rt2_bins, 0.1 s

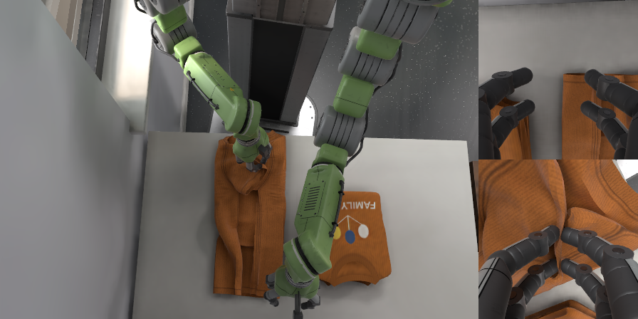R 266 -3 53, 12 17 -98, -86 52 -2, 0, tips 21 -5 148, 18 10 148, -18 9 148, -18 -6 149. L 601 129 146, 34 3 -94, 7 -100 0, 50, tips 19 33 146, 18 -33 147, -18 -33 146, -18 33 147. Base. Camera 562 1 1203, -24 -4 -97, -17 99 0

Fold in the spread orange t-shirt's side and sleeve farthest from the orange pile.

0 127 130 128 122 128 133 255 128 128 128 128 128 128 128 128 128 128 128 128 128 128 128 128 128 128 154 128 128 128 128 128 128 128 128 128 128 128 128 128 128 128
